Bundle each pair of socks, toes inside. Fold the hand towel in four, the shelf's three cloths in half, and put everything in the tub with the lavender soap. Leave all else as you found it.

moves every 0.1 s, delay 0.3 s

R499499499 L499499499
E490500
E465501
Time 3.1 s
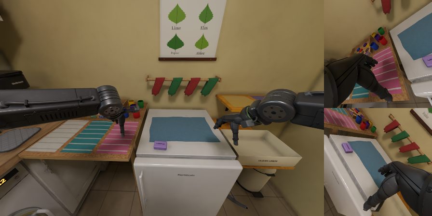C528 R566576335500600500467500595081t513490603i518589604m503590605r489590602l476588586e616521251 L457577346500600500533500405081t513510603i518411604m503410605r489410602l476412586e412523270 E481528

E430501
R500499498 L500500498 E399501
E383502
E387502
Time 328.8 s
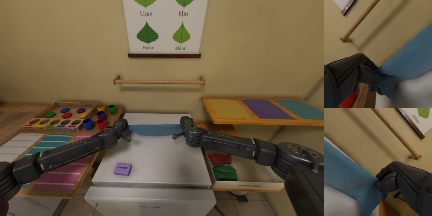C535 R533614368501586551500449586000t513538602i517550605m503547605r490543602l477544592e599577291 L448618368500586551500551414000t516460602i513449606m503457603r489459602l477457591e391580277 E500534

R500514480502500500500 L501510487502500500500
R500514480502500500500 L501510487502500500500
R500514480502500500500 L501510487502500500500
R501514480502500500500 L501510487502500500500
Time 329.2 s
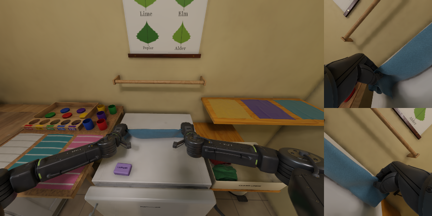C535 R533619362501584554500446584000t513539602i517550605m503547605r490543602l477544592e601580289 L448622364500585553500553415000t516460602i513449606m503457603r489459602l477457591e390583274 E500534

R501514480502500500500 L500510487503500500500
R500513480503500500500 L500510487
R500513479 L501510486503500500500
R500512479502500500500 L501510486
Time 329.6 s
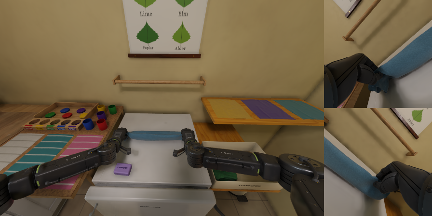C535 R533624355501583556500444583000t513539602i517550605m503547605r490543602l477544592e603585285 L448626359500583556500556417000t516460602i513449606m503457603r489459602l477457591e389586271 E500534

R500513479502500500500 L501510487502500500500
R500513480502500500500 L500510487502500500500
R499513480503500500500e501516489 L501509487502500500500
R500512481e502519485 L501509487502500500500e499503496
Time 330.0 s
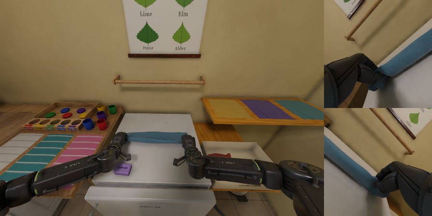C535 R533628349501582558500442582000t513539602i517550605m503547605r490543602l477544592e603588283 L448629356500582558500558418000t516460602i513449606m503457603r489459602l477457591e389587269 E500534

R500508486 L501506490
hold
hold
R500500499
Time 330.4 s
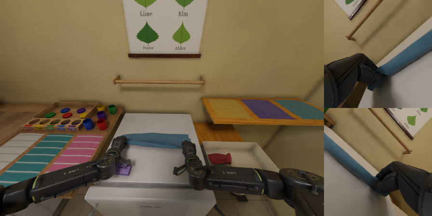C535 R532632343501580560500440580000t513539602i517550605m503547605r490543602l477544592e604592280 L449632352500580560500560420000t516460602i513449606m503457603r489459602l477457591e388589267 E500534

hold
hold
hold
hold
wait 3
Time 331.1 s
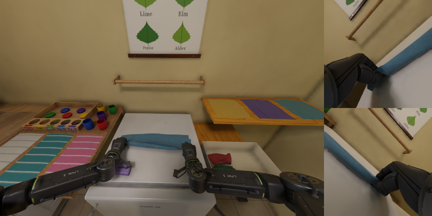C535 R532633342501580560500440580000t513539602i517550605m503547605r490543602l477544592e604594278 L449633351500580560500560420000t516460602i513449606m503457603r489459602l477457591e388589266 E500534

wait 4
Rt503520489i500484493m501494497r500501500l500501500 Lt500482490i503519493m501503499r500499500l499499501
Rt501507496i500493497m501501499r500507500l499507501 Lt499494496i503511496m500496500r500493500l498493501
Rt499489501i500505499m500509500r500515501l499511501 Lt497512502i503498499m500491501r500488500l499485501
Rt498480502i499510500m500513501r500516500l500513500 Lt497521502i503491499m500486501r500486500l500483500
Rt498478503i499512501m500513501 Lt496523503i503489500m500484502
Rt499486502i500508501m500507501r500506499l501507499 Lt498515501m500490501r500491500l501493499
Ri500503500m500502500l501506500 Lt499506500i501497500
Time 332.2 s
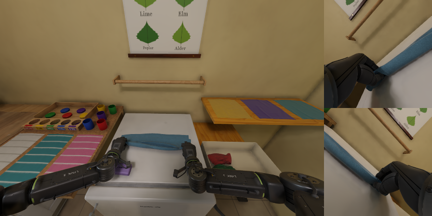C535 R532633342501580560500440580010t513531603i518553605m503554605r489555603l476554593e604594278 L449633351500580560500560420008t514469603i516448605m503449604r489448602l476444593e388589266 E500534

L500500499t500506501
Rt500495501l500502500 Lt500506501
Rt500495500
Rt500494500 Lt500507501
